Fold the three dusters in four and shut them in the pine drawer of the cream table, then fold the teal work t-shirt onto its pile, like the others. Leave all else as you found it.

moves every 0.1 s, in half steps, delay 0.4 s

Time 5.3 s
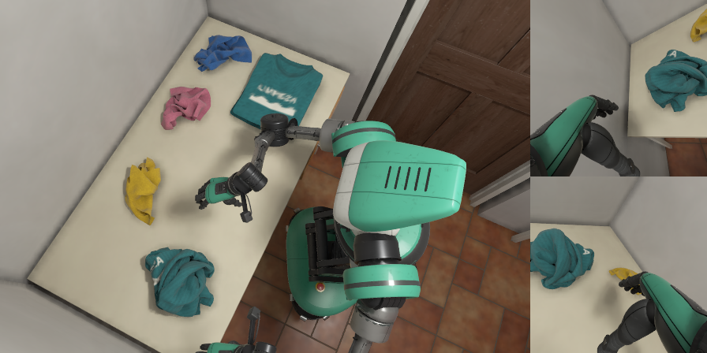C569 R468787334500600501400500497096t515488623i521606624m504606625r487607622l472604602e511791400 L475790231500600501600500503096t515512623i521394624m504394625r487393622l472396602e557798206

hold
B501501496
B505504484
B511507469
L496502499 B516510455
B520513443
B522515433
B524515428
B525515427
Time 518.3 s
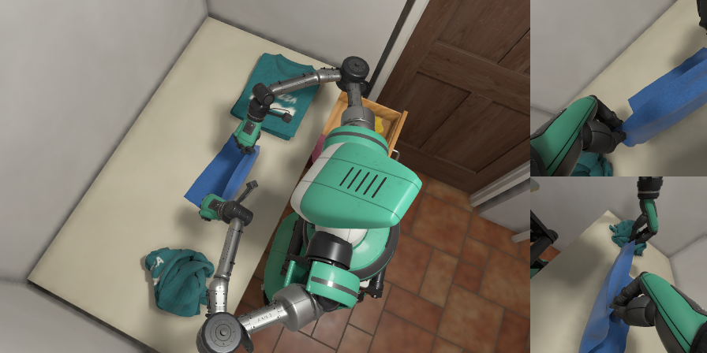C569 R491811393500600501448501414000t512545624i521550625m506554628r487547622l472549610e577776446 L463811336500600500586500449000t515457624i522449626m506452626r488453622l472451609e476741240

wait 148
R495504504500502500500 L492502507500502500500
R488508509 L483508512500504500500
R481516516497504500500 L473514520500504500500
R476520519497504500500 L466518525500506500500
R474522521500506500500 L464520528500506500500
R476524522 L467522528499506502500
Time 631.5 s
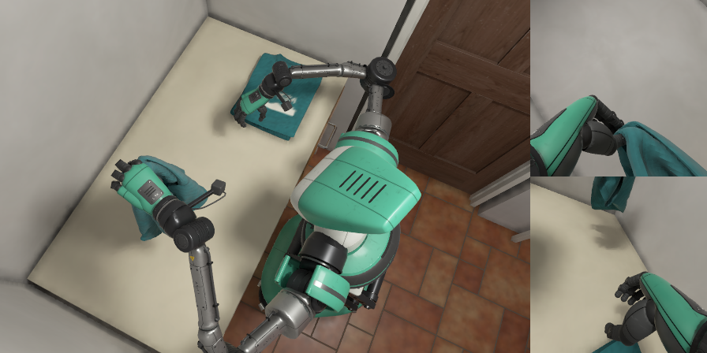C569 R492800414499600493405497468050t515515624i521580625m504580625r488580622l473581609e596768439 L429696326443564551549576458001t516464625i522448626m504448626r487452622l472451609e482735224

R484478491469518504500 L494500515
R483480492469518504500 L492500517
R483480492470518507500 L491500518
R483480492470518507500 L491498518
R486480492469518504500 L492498517
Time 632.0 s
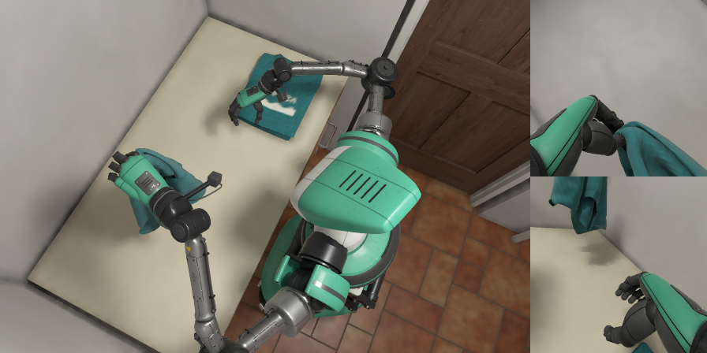C569 R487795411492594467402486486055t515512624i521581625m504582625r488582622l472584609e597768439 L427696330442564550548577458001t516464625i522448626m504448626r487452622l472451609e480733227

R484482491469520504500 L494498515
R486482489471520506500 L494498515
R486480489471518506500 L492498517e500488513
R486480489469518504500 L492500517
R484482491469518504500 L494498518
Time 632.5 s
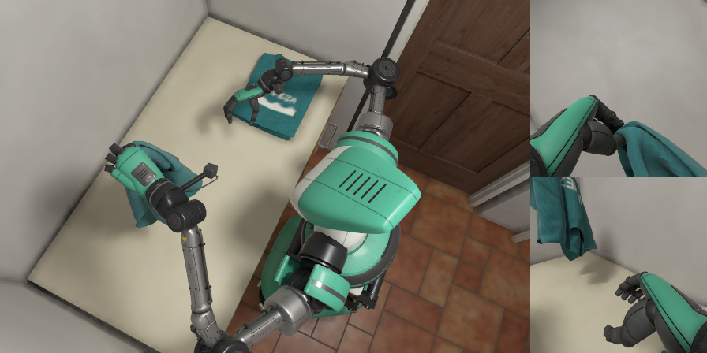C569 R482789408480581444402481507055t515512624i521581625m504582625r488582622l473585609e599768438 L424696335442564550548577457001t516464625i522448626m504448626r487452622l472451609e479732231

R484482491469518504500 L492498517
R484482488470518507500 L492498517
R485482486470518507500 L494498515
R486482489469518504500 L494498515
R484482488469518504500 L494498518
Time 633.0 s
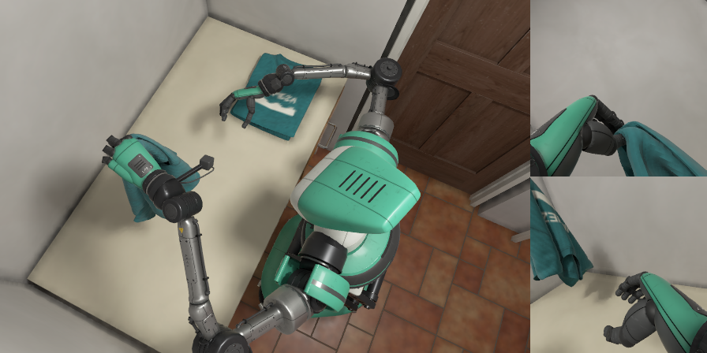C569 R478784405467564430406481527055t515512624i521581625m504582625r488582622l473585609e601768438 L422696339442564550548577458001t516464625i522448626m504448626r487452622l472451609e478730234

R484484488471520506500 L492500517
R485484486471518506500 L492500517
R488484486474516505500 L494498515
R490486487478512503500 L496496512
R491488488479510502500 L496498509
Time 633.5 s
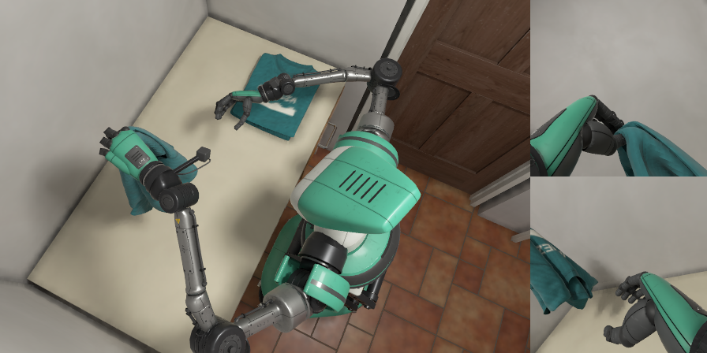C569 R472778401450538422414488549055t515512624i521582625m504582625r488582622l473585609e601768438 L420696344442564550548577457001t516464625i522448626m504448626r487452622l472451609e477728238

R493490490480510503500 L496498509
R493490492483510502500 L497498508
L499498504
R498496499
hold
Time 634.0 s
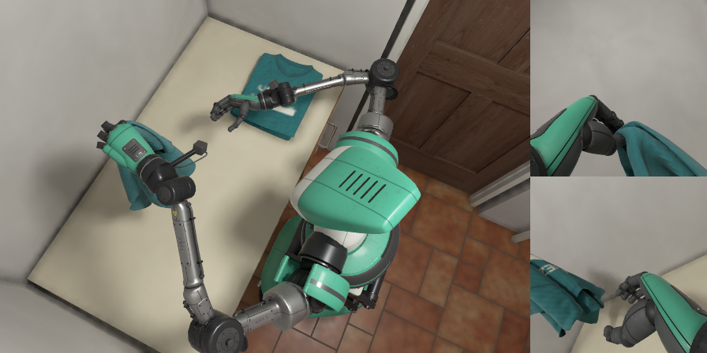C569 R468774398439519423421497561055t515512624i521581625m504582625r488582622l473585609e600769438 L418696348442564550548577458001t516464625i522448626m504448626r487452622l472451609e476727242

hold
hold
hold
hold
hold
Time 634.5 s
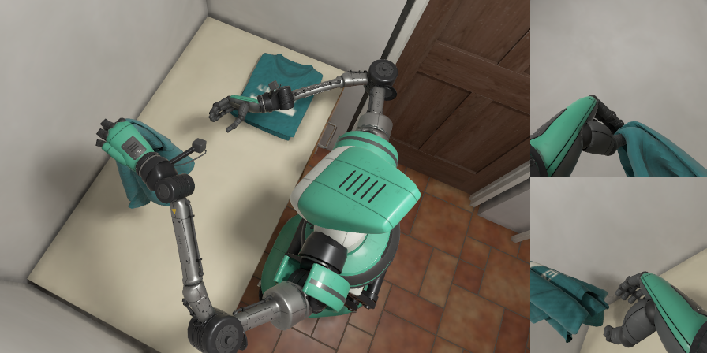C569 R468772397436515424423500564055t515512624i521581625m504582625r488582622l473585609e599771438 L418696349442564550548577458001t516464625i522448626m504448626r487452622l472451609e475727243

hold
hold
hold
hold
hold
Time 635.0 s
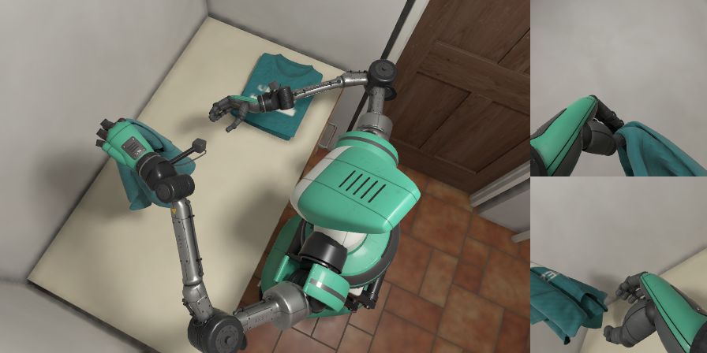C569 R467772397436515424423500564055t515512624i521581625m504582625r488582622l473585609e599771438 L418696349442564550548577458001t516464625i522448626m504448626r487452622l472451609e475727243

R499494492t500499500i500501500m500501500r500501500l500501500 L500494500
R493488482500504500500t500493500i500507500m500506500r500507500l500506500 L500488500
R487482470500506500500i500508500m500507500r500508500l500507499 L501482498
R485476464500506500500 L501478498
R486472459499508502500t500498500 L501476498500498500500
R486470459499508502500 L500476500
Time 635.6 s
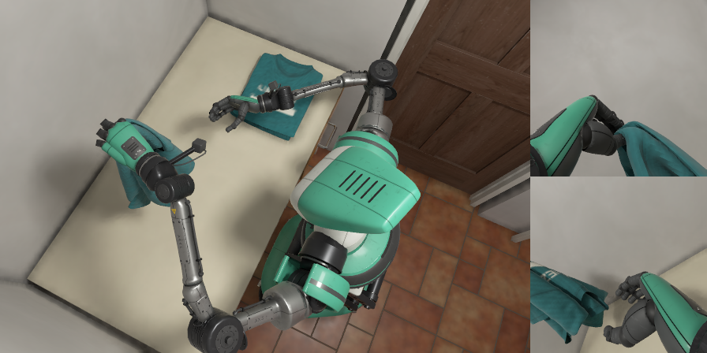C569 R467772397436515424423500564055t515512624i521582625m504582625r488582622l472585609e598771438 L418696349442564550548577458001t516464625i522448626m504448626r487452622l472451609e475727243

R484472461500508500500t500499500 L500474500
R483472460500508500500 L501474498e507486508
R484474458500508500500 L501474498
R484472458500508500500e438512499 L501476498
R483472460500508500500 L500478500
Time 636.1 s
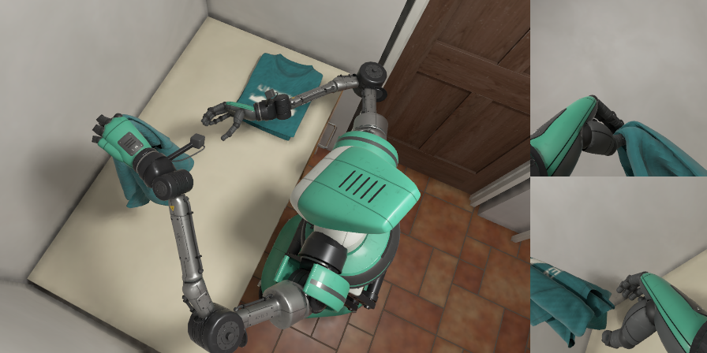C569 R463766388431514429428500569069t515505624i521589625m504589625r488590622l473589609e590776440 L417690349442564550548577458001t516464625i522448626m504448626r487452622l472451609e476725245

R484474461500506500500 L500476500501500498500
R487478468500506500500 L502478501
R491486478 L503484500
R497492488500502500500 L501490498
hold
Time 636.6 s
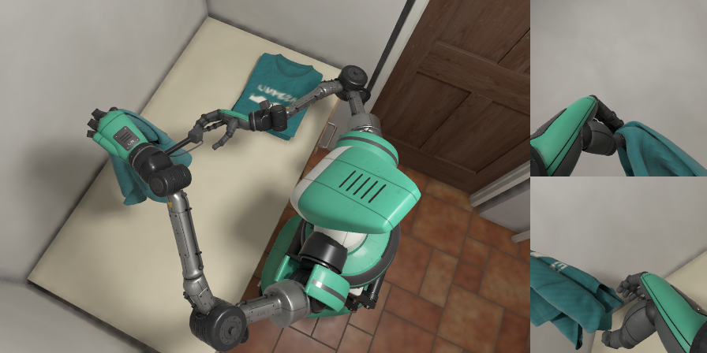C569 R459759378426514434433500574070t515504624i521590625m504589625r488590622l473589609e574781440 L417684349442564550549577458001t516464625i522448626m504448626r487452622l472451609e477722248

hold
hold
R500498500
R497498498
R492498494
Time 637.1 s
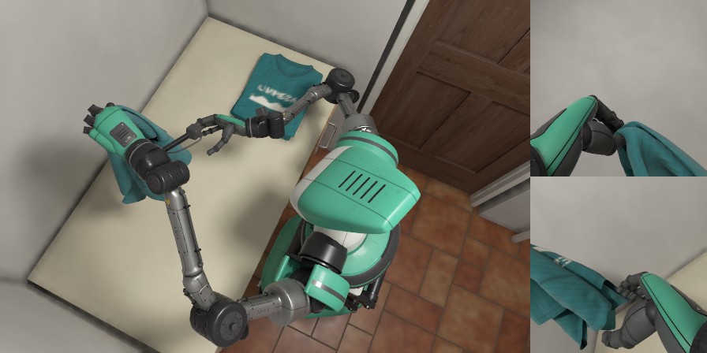C569 R456755373424514436436500576070t515504624i521590625m504589625r488590622l473589609e565782438 L417681349442564550549576458001t516464625i522448626m504448626r487452622l472451609e477721250

R488500489
R482500484
R479500482
R479498482
R480498480
R478500479
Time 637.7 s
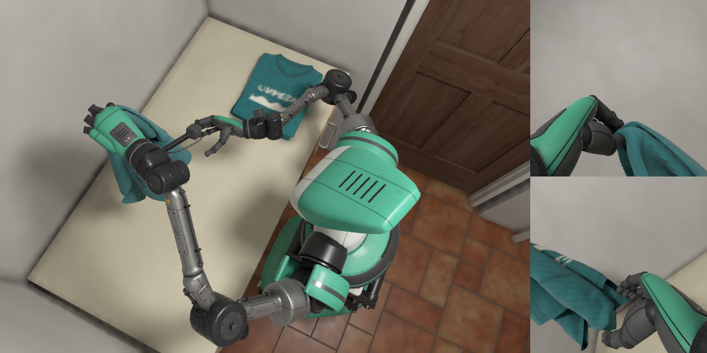C569 R454755371424514436436500577070t515504624i521590625m504589625r488590622l473589609e563783437 L417681349442564550549577458001t516464625i522448626m504448626r487452622l472451609e477721250

R477500480e470498487
R479498482
R479498482
R480500480
R480500483502500501500
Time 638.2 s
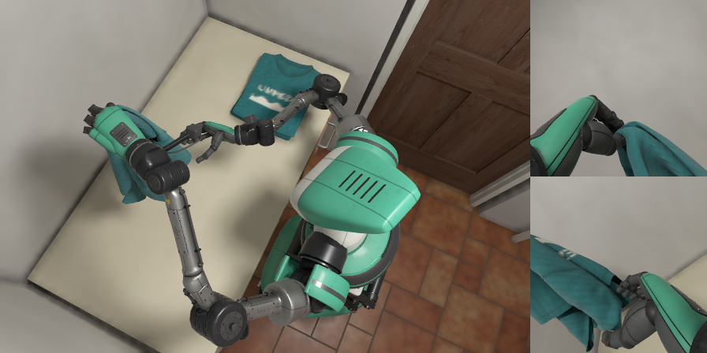C569 R448755366424514436436500576070t515504624i521590625m504589625r488590622l473589609e554785434 L417681349442564550549577458001t516464625i522448626m504448626r487452622l472451609e477721250

R485500486
R492498491
hold
hold
hold
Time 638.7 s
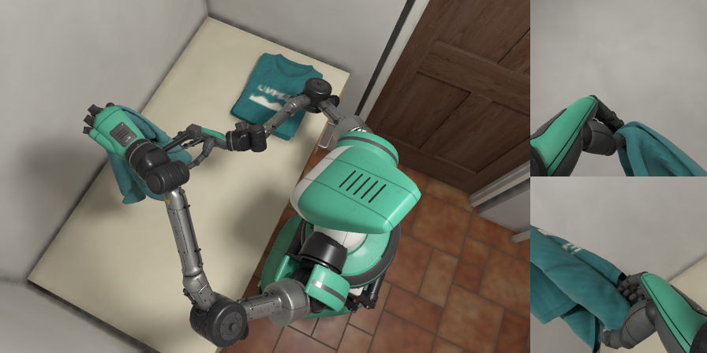C569 R443755361424514436436500576070t515504624i521590625m504589625r488590622l473589609e546785431 L417681349442564550549576458001t516464625i522448626m504448626r487452622l472451609e477721250

hold
R500500500
hold
hold
hold
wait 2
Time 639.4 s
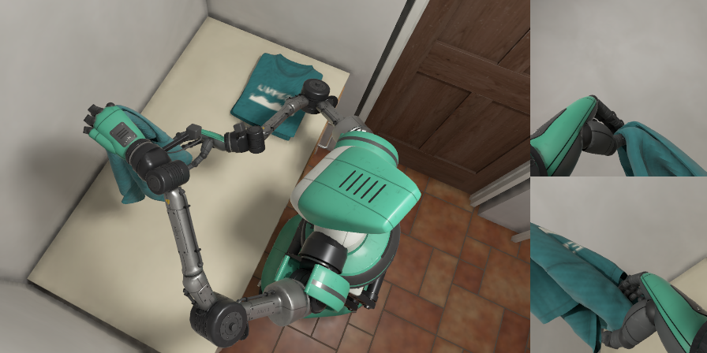C569 R442755361424514436436500577070t515504624i521590625m504589625r488590622l473589609e545785430 L417681349442564550549577458001t516464625i522448626m504448626r487452622l472451609e477721250

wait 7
Rt500503500i500496500m500497500r500498500l499499500
Rt500505500i500494500m500495500r500496500l499497500
Rt500505500i500493500m500495500r500496500l500498500
Rt500505500i500494500m500495500r500496500l500501499
Rt500505500i500494500m500495500r500496500l499503498
Rt500505500i500495500m500495500r500495500l499503498
Rt500504500i500495500m500495500r500495500l499508498
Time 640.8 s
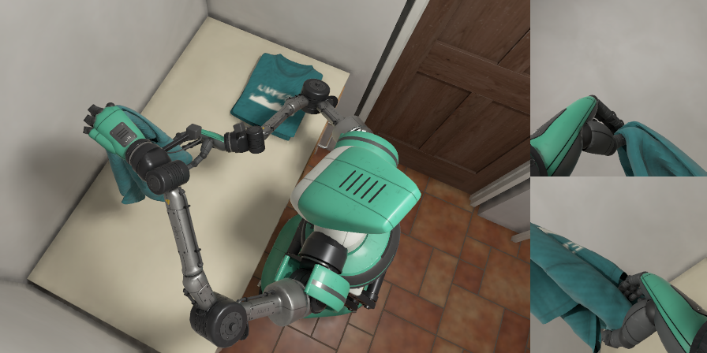C569 R442755361424514436436500577064t515507624i521586625m504586625r488588622l473585610e545785430 L417681349442564550549577458001t516464625i522448626m504448626r487452622l472451609e477721250

Rt500504500i500495500m500495500r500495500
Rt500504500m500495500r500495500
Rt500504500i500496500m500495500r500495500
Rt500504500i500496500m500495500r500495500
Rt500504500m500495500r500494500
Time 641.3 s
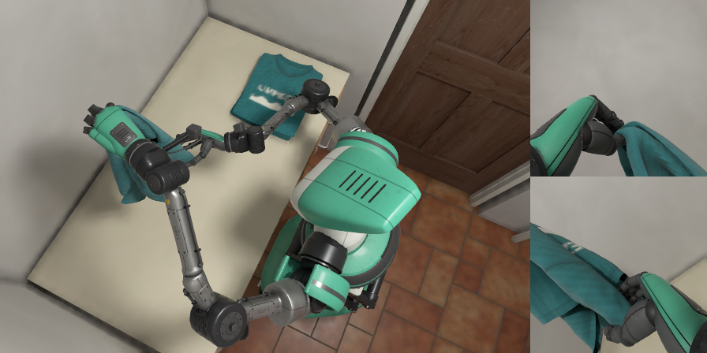C569 R442755361424514436436500577049t515514624i521577625m504578625r488581622l473584611e545785430 L417681349442564550549577458001t516464625i522448626m504448626r487452622l472451609e477721250

Rt500504500i500496500m500496500r500494500
Rt500504500m500495500r500494500
Rt500504500i500496500m500496500r500494500
Rt500504500i500496500m500495500r500494500
Rt500504500i500496500m500495500r500494500
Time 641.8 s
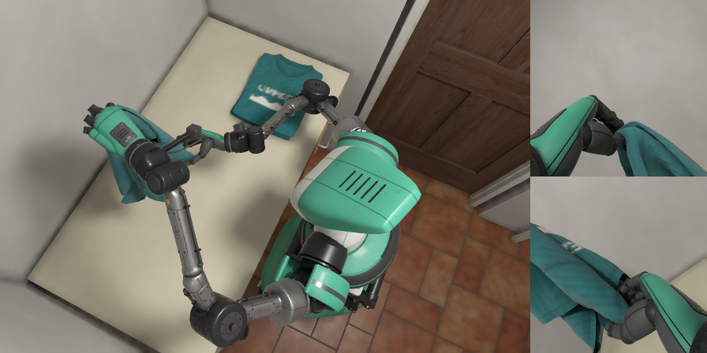C569 R442755361424514436436500577035t515520624i521570625m504570625r488573622l472590609e545785430 L417681349442564550549577458001t516464625i522448626m504448626r487452622l472451609e477721250

Rt500504500i500496500m500495500r500494500
Rt500504500i500496500m500495500r500494500
Rt500504500i500496500m500495500r500494500
Rt500504500i500496500m499495500r500494499
Rt500504500i500496500m499495500r500494499
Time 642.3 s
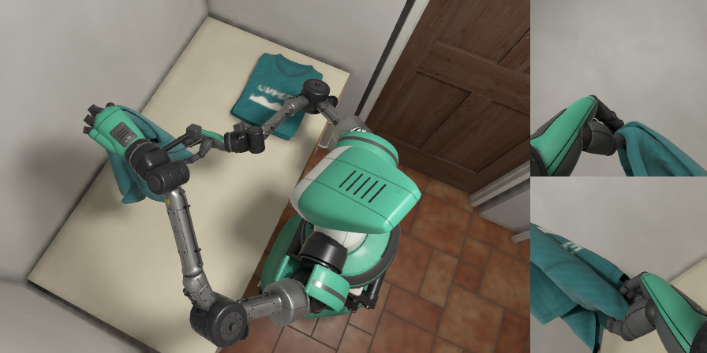C569 R442755361424514436436500577024t515525624i521565625m504564625r488564622l472590609e545785430 L417681349442564550549577458001t516464625i522448626m504448626r487452622l472451609e477721250

Rt500504500i500496500m500495500r499495500
Rt499504500i500496500m500495500r499496500
Rt499504500i500496500m500495500r500495500
Rt500505500i500495500m500495500
Rt500505500i500495500
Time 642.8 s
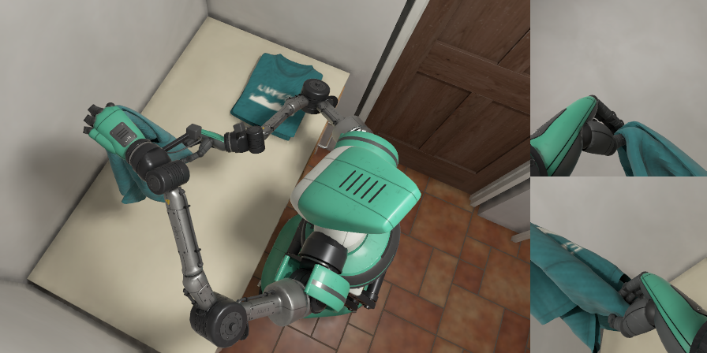C569 R442755361424514436436500577010t516532624i521558625m504555625r488553621l472590609e545785430 L417681349442564550549577458001t516464625i522448626m504448626r487452622l472451609e477721250

Rt500507499i500494499
Rt500504499i500496499
Rt502519493i499490496m501493496
Rt504533485i498483492m501489494l500499500
Rt505541478i498478489m502487492l500498501
